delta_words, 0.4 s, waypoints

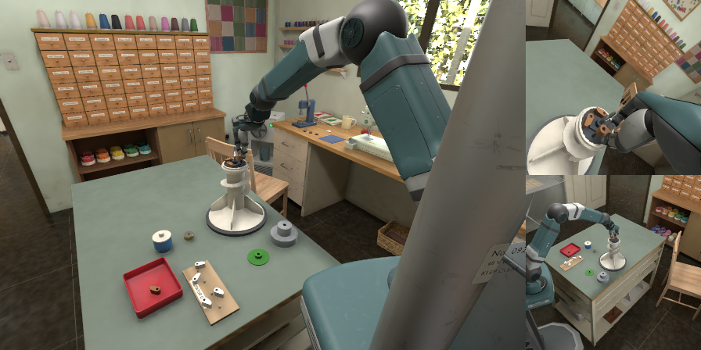R -66 355 835, -1 100 -2, -49 1 87, 1, tips 15 35 125, 16 59 126, 7 44 68. Base. Camera 635, 1 46 89, 100 -2 0

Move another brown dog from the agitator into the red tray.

R right 1 up 39 tipaway 0 close 1t501505499i501496498m500500500
